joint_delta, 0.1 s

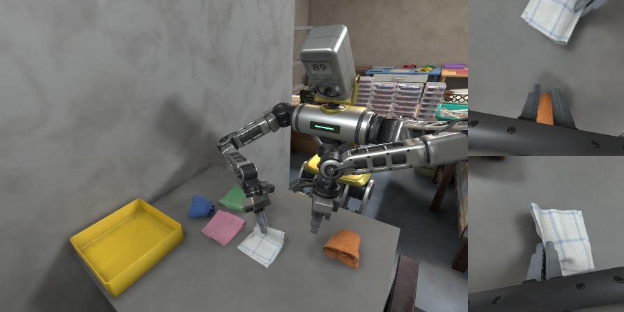R joints 59 39 -72 107 66 -57 -38, 464 -34 33, 28 55 -79, 92 7 37, 3. L joints 115 38 -118 113 99 -65 4, 426 125 112, 13 -9 -99, -91 -41 -8, 20. Torso joints 331. Base. Camera 943 330 637, -63 -63 -45, -68 73 -8

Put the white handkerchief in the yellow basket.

R504499502497506497497501 L500500500500499500500500 B500500500
